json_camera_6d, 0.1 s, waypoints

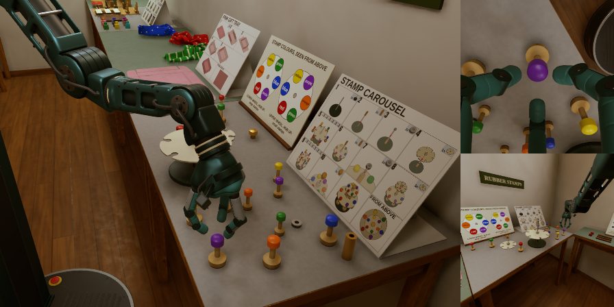R -24 138 751, -2 87 50, -72 -36 60, 38, tips 0 -27 153, 23 14 153, -23 13 153. Base. Camera 1451, 2 -87 -49
{"arm": {"position": [-0.024, 0.138, 0.751], "rotation": [-0.698, 0.340, -0.630, -0.715, -0.361, 0.598], "gripper": 0.038, "thumb": [0.000, -0.027, 0.153], "index": [0.023, 0.014, 0.153], "middle": [-0.023, 0.013, 0.153]}, "base": [0.000, 0.000, 0.000]}

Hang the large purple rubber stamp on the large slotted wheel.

{"arm": {"position": [-0.024, 0.160, 0.763], "rotation": [-0.696, 0.343, -0.631, -0.718, -0.360, 0.596], "gripper": 0.036, "thumb": [0.000, -0.027, 0.152], "index": [0.022, 0.013, 0.153], "middle": [-0.022, 0.013, 0.153]}, "base": [0.000, 0.000, 0.000]}
